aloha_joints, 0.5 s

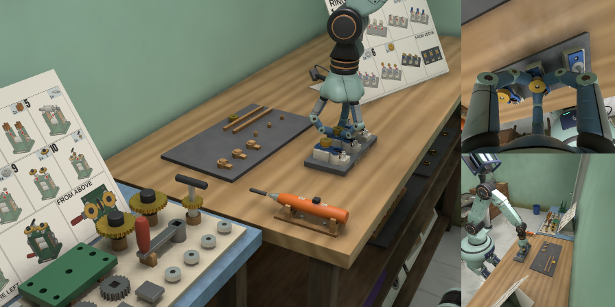R joints -6 17 120 -2 33 152, 391 45 47, 2 0 -100, -80 -60 -1, 21, tips 0 -19 132, 15 8 132, -16 8 133. Torso joints 225. Base. Camera -14 1125 584, 48 -75 -46, -85 -53 -2
[-0.111, 0.298, 2.090, -0.042, 0.568, 2.649, 0.14, 0.000, -0.019, 0.132, 0.015, 0.008, 0.132, -0.016, 0.008, 0.133, 0.225, 0.000, 0.000, 0.000]

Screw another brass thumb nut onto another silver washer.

[-0.111, 0.297, 2.088, -0.037, 0.573, 2.931, 0.19, 0.000, -0.022, 0.132, 0.018, 0.010, 0.132, -0.018, 0.010, 0.133, 0.225, 0.000, 0.000, 0.000]
